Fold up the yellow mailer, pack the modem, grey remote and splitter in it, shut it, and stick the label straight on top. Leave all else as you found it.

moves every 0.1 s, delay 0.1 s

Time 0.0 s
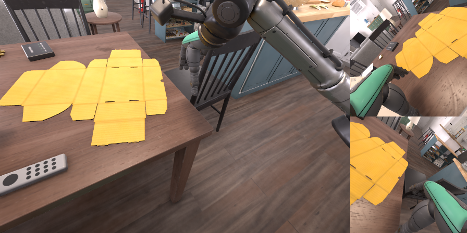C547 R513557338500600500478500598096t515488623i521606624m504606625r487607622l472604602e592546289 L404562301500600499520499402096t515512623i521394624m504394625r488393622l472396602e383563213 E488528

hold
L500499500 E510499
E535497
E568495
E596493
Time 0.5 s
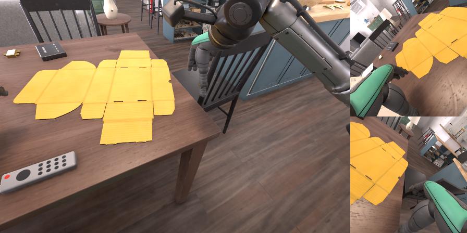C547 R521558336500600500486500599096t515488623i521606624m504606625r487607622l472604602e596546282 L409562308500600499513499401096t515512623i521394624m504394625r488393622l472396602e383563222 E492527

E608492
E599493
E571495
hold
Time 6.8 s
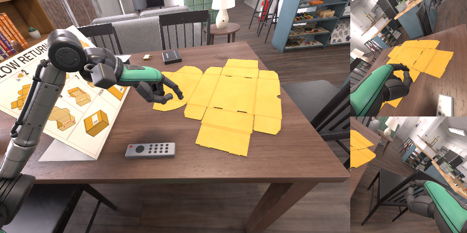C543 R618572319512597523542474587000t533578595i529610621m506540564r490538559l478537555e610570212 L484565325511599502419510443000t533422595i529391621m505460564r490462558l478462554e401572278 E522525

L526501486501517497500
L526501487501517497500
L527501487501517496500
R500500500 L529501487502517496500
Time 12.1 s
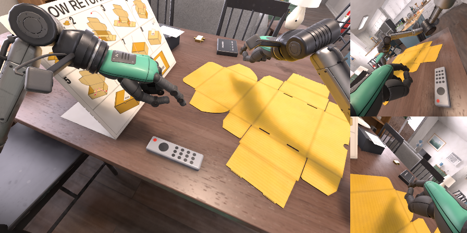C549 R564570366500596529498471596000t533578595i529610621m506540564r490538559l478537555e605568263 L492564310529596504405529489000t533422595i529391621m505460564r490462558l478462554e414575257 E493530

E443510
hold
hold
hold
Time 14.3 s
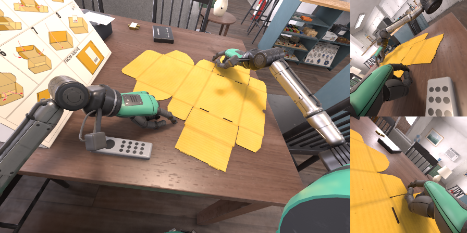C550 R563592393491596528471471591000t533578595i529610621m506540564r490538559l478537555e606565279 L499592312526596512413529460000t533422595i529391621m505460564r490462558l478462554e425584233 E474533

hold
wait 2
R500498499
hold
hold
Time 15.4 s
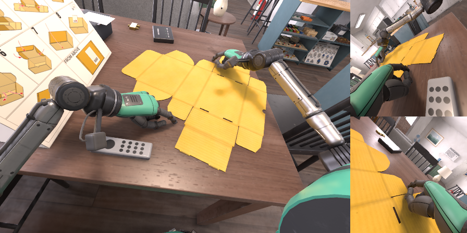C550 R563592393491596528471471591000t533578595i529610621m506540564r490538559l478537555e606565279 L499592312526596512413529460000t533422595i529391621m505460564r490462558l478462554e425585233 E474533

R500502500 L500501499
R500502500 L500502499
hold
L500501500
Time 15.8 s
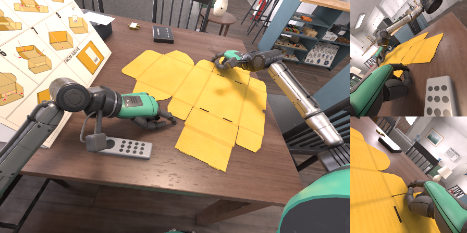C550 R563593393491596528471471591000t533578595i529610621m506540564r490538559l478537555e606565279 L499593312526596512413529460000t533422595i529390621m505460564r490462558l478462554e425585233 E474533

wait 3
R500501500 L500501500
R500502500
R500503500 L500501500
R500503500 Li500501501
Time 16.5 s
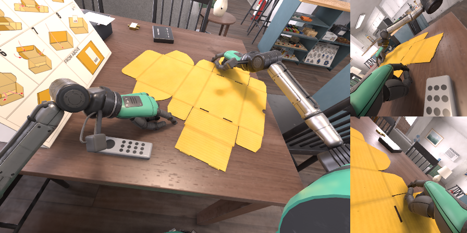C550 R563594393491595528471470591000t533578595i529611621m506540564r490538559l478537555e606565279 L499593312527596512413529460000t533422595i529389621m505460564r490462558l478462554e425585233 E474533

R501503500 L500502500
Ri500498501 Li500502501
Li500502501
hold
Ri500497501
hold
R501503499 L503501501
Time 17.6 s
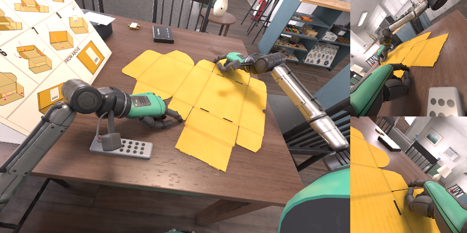C550 R565594391491595528472470591000t533578595i530613621m506540564r490538559l478537555e608565277 L504594313527596513415530457000t533422595i529389621m505460564r490462558l478462554e428585234 E474533

R531502465 L498501489500507501500i500504502
R531502464 L497501490500507501500
R531503463i500493503 L497501491499507501500
R531503463i501492503 L498501492499506501500
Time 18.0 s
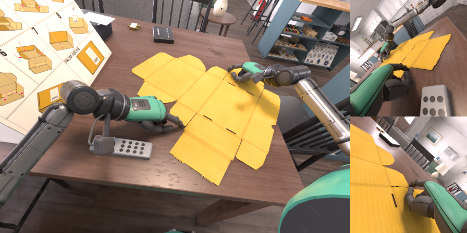C550 R580594375491596528472471591000t533578595i528612620m506540564r490538559l478537555e615565262 L504593309528596510411529465000t533422595i529389621m505460564r490462558l478462554e427585234 E474533

R531502462 L499502493500505501500
R530502461i501491503 L499502493500505501500
R529502461498499499500i501490503 L500501493499505501500
R528502461 L501501494499504502500
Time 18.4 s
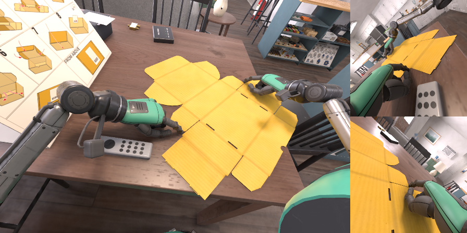C550 R593594359491596528473470592000t533578595i528612621m506540564r490538559l478537555e616571245 L503593306529595508409530472000t533422595i529390621m505460564r490462558l478462554e426585233 E474533

R527502460 L501502495500503502500
R526502459497499500500i501491503 L502502495500503501500
R526502458 L503502495499503501500
R525502458497499499500 L504501496499503502500
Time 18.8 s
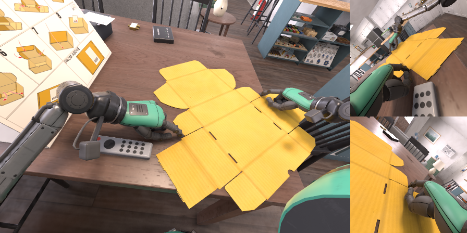C550 R605593342491596527473471592000t533578595i528610621m506540564r490538559l478537555e613573229 L503593304529596506407530476000t533422595i528391622m505460564r490462558l478462554e425585233 E474533

R523502457 L505502496500503502500i501502500
R523502457 L506502496500503501500i502501500
R521501457 L507502496500503501500
R521500457498498499500i501497501 L507501496i501501501
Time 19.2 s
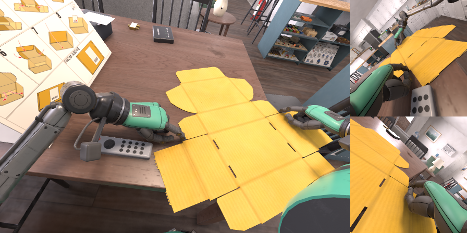C550 R615594324492596526472473592000t533578595i529605623m506540564r490538559l478537555e607574214 L505593302529596505407529480000t533422595i529392622m505460564r490462558l478462554e426585234 E474533

R522500460498492499500 L508501496500502501500
R524501464498486500500 L509502497500502501500i501500500
R524501467499483500500i500499500 L509502497500502501500i501499500
R523501467499485500500i500501500 L510502497500502502500
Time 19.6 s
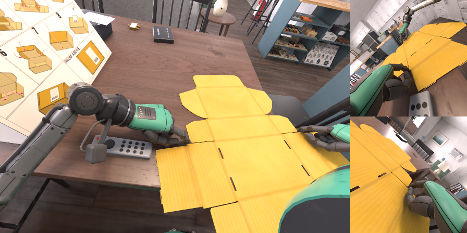C550 R624594309490597524462474589000t533578595i529603624m506540564r490538559l478537555e604572206 L508593301529596505406530482000t533422595i529392622m505460564r490462558l478462554e427585234 E474533

R518501462499494500500i500502499 L511501496
R514501457499504500500i500503499 L513501495500502501500
R511501459499509500500i500504499 L515501495i500501500
R511502467499509500500i501506498 L515501496i500500499
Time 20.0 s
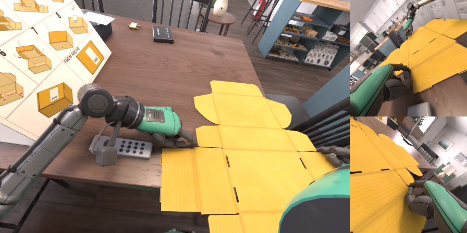C550 R632594292488597522454474585000t533578595i529604623m506540564r490538559l478537555e601571200 L512593299529596504406529484000t533422595i529390621m505460564r490462558l478462554e429585235 E474533

R511503481500506500500i501505498 L514502497i500500499
R509503493500503500500i501504498 L512501498
R505501499 L508501499i500502501
R502500501 Li500500501
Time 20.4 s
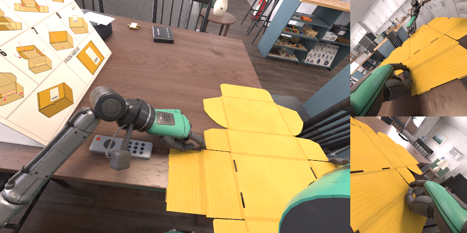C550 R636595283490597523463475589000t533578595i529610621m506540564r490538559l478537555e595571195 L518593298529596504405529485000t533422595i529391621m505460564r490462558l478462554e432585237 E474533

hold
hold
R502480503i501501500 L497482503
R502461508500501500500 L493462504500499501500e487479518
R494459517500502500500i500499501 L485454500500495501500e473471517
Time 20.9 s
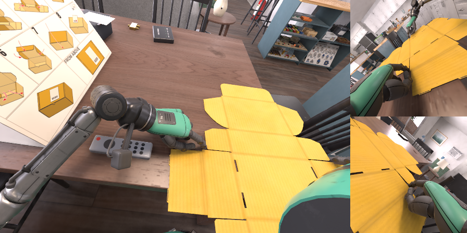C550 R637594283490597523463475589000t533578595i529611621m506540564r490538559l478537555e597570196 L518592298529596503405529485000t533422595i529391622m505460564r490462558l478462554e432585238 E474533

R483467526501503500500 L477459493499491501500e467474507
R475477532502504500500 L471464488498488501500e469483496
R470485534502504500500 L468467486498486501500
R469488535502505500500 L466469485498485502500
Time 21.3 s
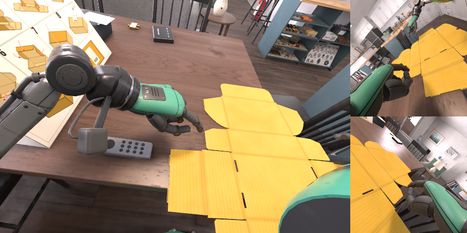C550 R631577294491597524467474591000t533578595i529610622m506540564r490538559l478537555e602566198 L509572296527596506408527473000t533422595i529390622m505460564r490462558l478462554e420574241 E474533

R469489537502505500500 L466469485499484502500
R472490539502505501500 L466468486499484502500
R475492541502505501500 L466468487498484502500
R481494544502504500500e521491524 L466468488498484502500
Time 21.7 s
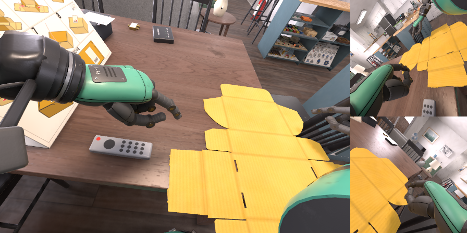C550 R618573310492596527474472592000t533578595i529610622m506540564r490538559l478537555e607566203 L494559290522597510416524452000t533422595i529390622m505460564r490462558l478462554e409569236 E474533

R487497546502504500500 L466468489498484502500
R493500548502505500500 L465468490498484502500
R497501549502505500500 L465468491498484502500
R499502549502505500500 L465468492498483501500
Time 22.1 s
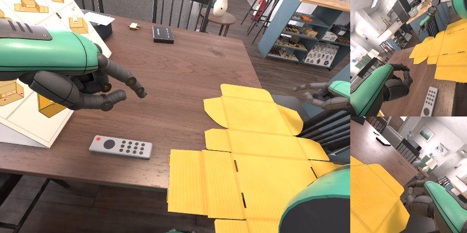C550 R612571327493595529479470593000t533578595i529610622m506540564r490538559l478537555e616562216 L481547286517598512428521434000t533422595i529390622m505460564r490462558l478462554e401561233 E474533

R500502549502505500500 L464468493498483501500
R501503549502505500500 L464468494498484502500
R501503549502505500500 L464468495498484503500e484469491
R501503549502505499500 L463469496498484502500e481464484
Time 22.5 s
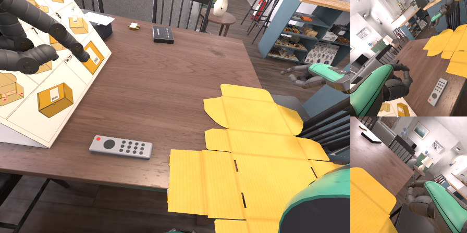C550 R611572352495595531487468594000t533578595i529610622m506540564r490538559l478537555e622558234 L463531282511598514448518416000t533422595i529390622m505460564r490462558l478462554e395551231 E474533

R501502549503505499500 L463469496498484502500e480461477
R501503549502505500500 L463470496498484502500e483462475
R501502545502505500500 L465471497499486502500e488467478
R502501528 L478483498499491501500e494482487
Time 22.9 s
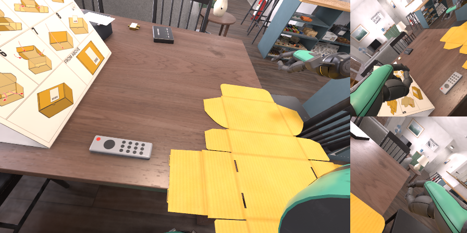C550 R611573373497594534493466594000t533578595i529610622m506540564r490538559l478537555e624551252 L447518281505599513470514406000t533422595i529390622m505460564r490462558l478462554e387535222 E474533

R502500510
L500498500
hold
hold
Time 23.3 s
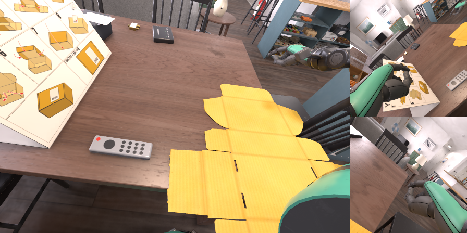C550 R611574381498594535495465594000t533578595i529610622m506540564r490538559l478537555e624547258 L441514280503599512478513403000t533422595i529390622m505460564r490462558l478462554e385530219 E474533

hold
R501501500
hold
hold
hold
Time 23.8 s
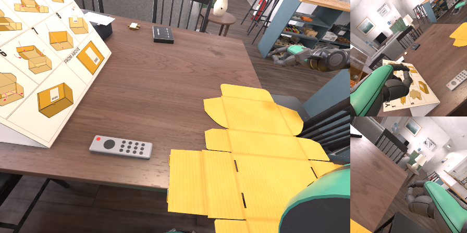C550 R611574381498594535495465593000t533578595i529610622m506540564r490538559l478537555e624547258 L441514280503599513477513403000t533422595i529390622m505460564r490462558l478462554e385530219 E474533

B501504505
B505513519
B510526537
B514535549
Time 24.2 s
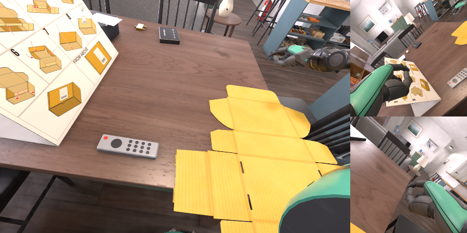C550 R611575381497594535496465593000t533578595i529610622m506540564r490538559l478537555e624547256 L441513280502599513477513403000t533422595i529390622m505460564r490462558l478462554e385530221 E474533

L493502499 B514537551
B512531543
B507518526
B503505510
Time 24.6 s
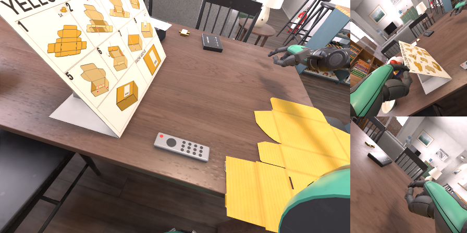C550 R611573381499594535495465594000t533578595i529610622m506540564r490538559l478537555e627547257 L441514280504599513477513403000t533422595i529390622m505460564r490462558l478462554e388530220 E474533

B506499506
B514499512
B523500520
B530501526
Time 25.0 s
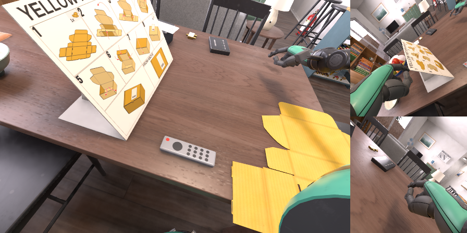C550 R611574381498594535496465593000t533578595i529610622m506540564r490538559l478537555e624548257 L441514280502599513477513404000t533422595i529390622m505460564r490462558l478462554e385530219 E474533

B533501530
B534501531
L501499499 B533501530
B530501527
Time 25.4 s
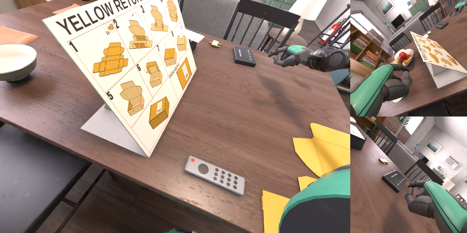C550 R611574381498594535495465594000t533578595i529610622m506540564r490538559l478537555e625547255 L441514280503599513477513403000t533422595i529390622m505460564r490462558l478462554e386530219 E474533

B524500522
B518500516
B510500510
hold
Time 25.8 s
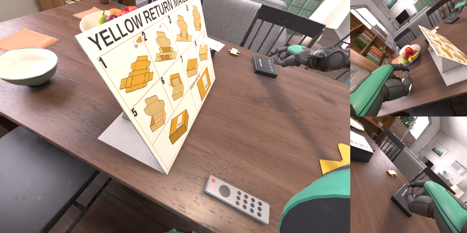C550 R611574380498594535495465594000t533578595i529610622m506540564r490538559l478537555e624547257 L441514280503599512477513403000t533422595i529390622m505460564r490462558l478462554e386530218 E474533

hold
hold
hold
hold
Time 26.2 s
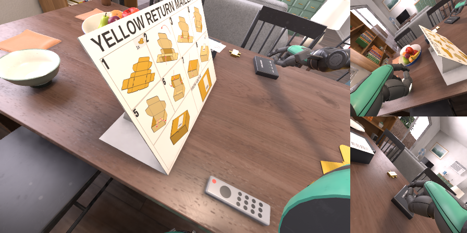C550 R611574381498594535495465593000t533578595i529610622m506540564r490538559l478537555e623547258 L441514280503599513477513403000t533422595i529390622m505460564r490462558l478462554e385530219 E474533

hold
hold
R503507508501503500500
R506515516502505500500
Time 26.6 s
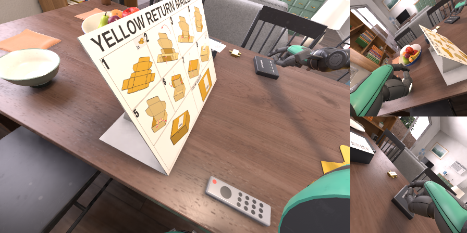C550 R611574381498594535496465593000t533578595i529610622m506540564r490538559l478537555e624547258 L441514280503599513477513403000t533422595i529390622m505460564r490462558l478462554e385530219 E474533

R506519520502506500500
R506519519502506500500
R504516513502504500500
R503514506502502500500
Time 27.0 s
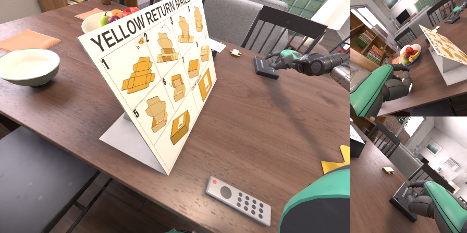C550 R614583389501593538504462593000t533578595i529610622m506540564r490538559l478537555e623544264 L441514280503599513477513403000t533422595i529390622m505460564r490462558l478462554e385530219 E474533

R501514502501501500500
R500513500
R500508500
hold
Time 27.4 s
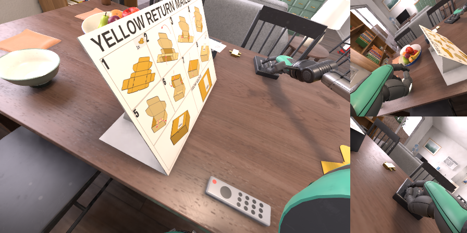C550 R614589390502592538505462592000t533578595i529610622m506540564r490538559l478537555e622543266 L441514280503599513477513403000t533422595i529390622m505460564r490462558l478462554e385530219 E474533

hold
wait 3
R500502499
R500505499
R500507500
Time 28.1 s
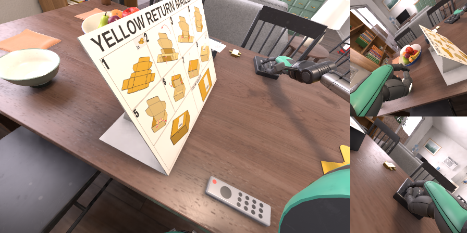C550 R614589390502592538505462592000t533578595i529610622m506540564r490538559l478537555e622543266 L441514280503599513477513403000t533422595i529390622m505460564r490462558l478462554e385530219 E474533

R500507500i500500499
R500508500
R501509500i500497501
Ri500497501
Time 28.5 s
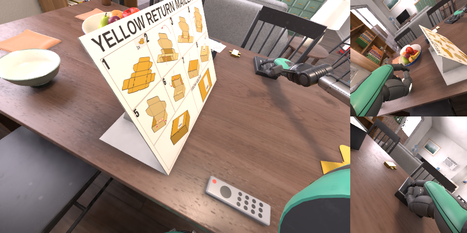C550 R614591391501592540505460592000t533580593i529613620m506540564r490538559l478537555e622543267 L441514280503599513477513403000t533422595i529390622m505460564r490462558l478462554e385530219 E474533

Rt500497502
Ri499495502
Rt499496504i499496502
R501508500
R501509500i500495502
R501511500t500496505i500493503
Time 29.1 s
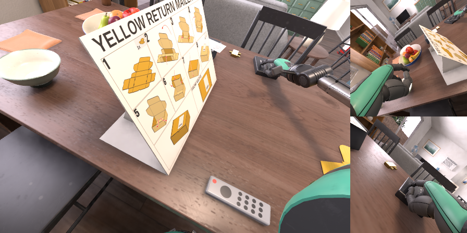C550 R614591391501592540505460591000t532580592i528613620m506540564r490538559l478537555e622543267 L441514280503599513477513403000t533422595i529390622m505460564r490462558l478462554e385530219 E474533

R502512500t500495506
R502513500i500492503
Rt500494507i500491503
hold
R502514500t501494507i501491503
Rt501493507i501490503
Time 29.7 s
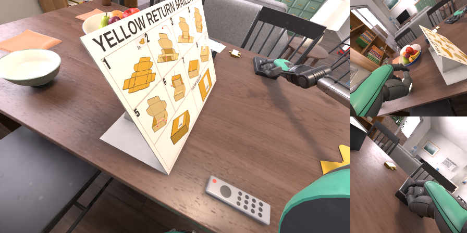C550 R614591391501591541505459591000t532580592i529612620m506540564r490538559l478537555e622544267 L441514280503599513477513403000t533422595i529390622m505460564r490462558l478462554e386530220 E474533

Rt501493508i501490504
hold
R501513498t501492508i500489504
R500511488494498498500t501492508i500490503
R498509477492495498500i500489503
R497507471493492498500i500486505
